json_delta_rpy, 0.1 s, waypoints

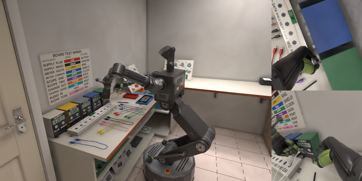R 541 135 115, -5 82 -57, 95 23 24, 12, tips 15 28 124, 15 66 125, 6 43 74, -10 41 66, -22 39 60. L 546 281 84, 48 -56 -67, 15 -70 69, 0, tips 11 -42 122, 15 -61 126, 7 -45 63, -10 -43 56, -22 -42 51. Base. Camera -583 1337 665, 56 -77 -32, -81 -58 -2

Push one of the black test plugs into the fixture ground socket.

{"right": {"position": {"x": 1.5, "y": -0.2, "z": -1.1}, "rotation": {"roll": 0.0, "pitch": 0.5, "yaw": -0.1}, "thumb": {"thumb_x": -0.1, "thumb_y": 0.4, "thumb_z": -0.4}, "index": {"index_x": -0.5, "index_y": 0.4, "index_z": 0.1}, "middle": {"middle_x": 0.8, "middle_y": 0.3, "middle_z": -0.3}, "ring": {"ring_x": -0.1, "ring_y": -0.3, "ring_z": -0.4}, "little": {"little_x": -0.1, "little_y": 0.1, "little_z": -0.4}}, "left": {"position": {"x": 9.0, "y": -2.0, "z": 5.0}, "rotation": {"roll": 0.1, "pitch": -0.9, "yaw": 0.1}, "grip": 0.01, "thumb": {"thumb_x": 8.7, "thumb_y": -31.9, "thumb_z": -17.5}, "index": {"index_x": 9.3, "index_y": 42.1, "index_z": -23.4}, "middle": {"middle_x": -0.3, "middle_y": -0.3, "middle_z": 0.7}, "ring": {"ring_x": -0.2, "ring_y": -0.2, "ring_z": 0.8}, "little": {"little_x": 0.7, "little_y": 0.9, "little_z": 1.1}}, "base": {"forward": 0.3, "left": -0.7, "turn_left": 0.0}}
